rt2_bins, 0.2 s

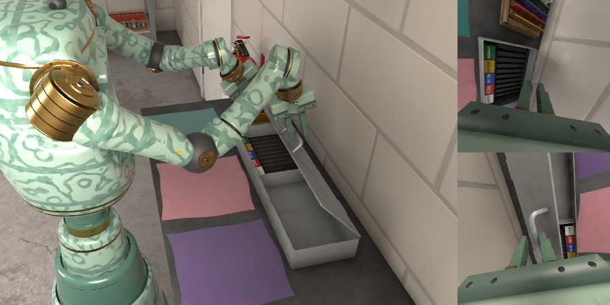R 572 -77 200, 27 -1 -96, -96 1 -27, 24. L 534 122 189, 64 -1 -77, 77 0 64, 13. Base. Camera 160 -998 861, 19 78 -59, 97 -24 0

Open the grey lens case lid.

0 124 129 138 129 126 129 200 128 128 128 128 128 128 226 128 128 128
